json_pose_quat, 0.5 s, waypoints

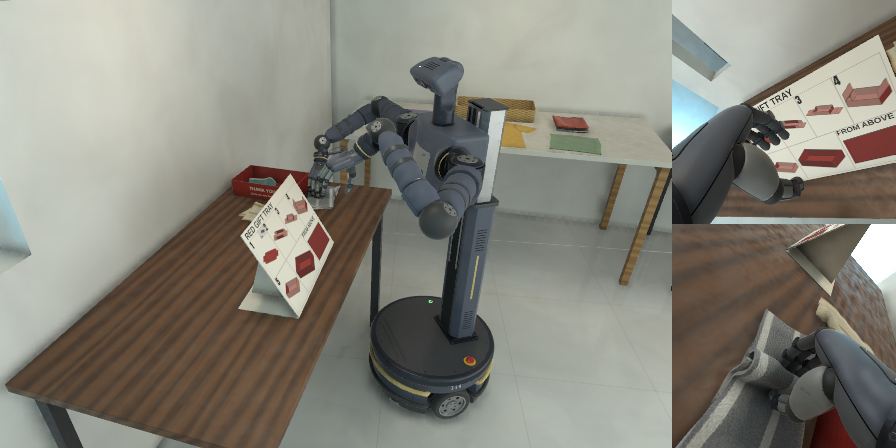R 387 -394 799, 2 4 -100, 38 92 4, 30, tips 15 28 123, 21 72 125, 4 74 125, -12 73 122, -28 75 109. L 460 171 1096, 14 -3 -99, -97 22 -14, 52, tips 15 -13 124, 21 -80 125, 4 -80 125, -13 -80 122, -28 -82 110. Base. Camera 753 1400 1703, -20 -84 -50, -97 24 -1
{"right": {"position": [0.387, -0.394, 0.799], "rotation": [0.006, 0.195, 0.981, 0.019], "gripper": 0.030, "thumb": [0.015, 0.028, 0.123], "index": [0.021, 0.072, 0.125], "middle": [0.004, 0.074, 0.125], "ring": [-0.012, 0.073, 0.122], "little": [-0.028, 0.075, 0.109]}, "left": {"position": [0.460, 0.171, 1.096], "rotation": [0.043, -0.622, 0.780, -0.055], "gripper": 0.052, "thumb": [0.015, -0.013, 0.124], "index": [0.021, -0.080, 0.125], "middle": [0.004, -0.080, 0.125], "ring": [-0.013, -0.080, 0.122], "little": [-0.028, -0.082, 0.110]}, "base": [0.000, 0.000, 0.000]}

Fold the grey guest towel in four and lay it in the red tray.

{"right": {"position": [0.386, -0.395, 0.795], "rotation": [0.004, 0.194, 0.981, 0.018], "gripper": 0.045, "thumb": [0.015, 0.017, 0.125], "index": [0.022, 0.074, 0.126], "middle": [0.004, 0.073, 0.126]}, "left": {"index": [0.021, -0.079, 0.125], "ring": [-0.013, -0.079, 0.122], "little": [-0.028, -0.082, 0.109]}}
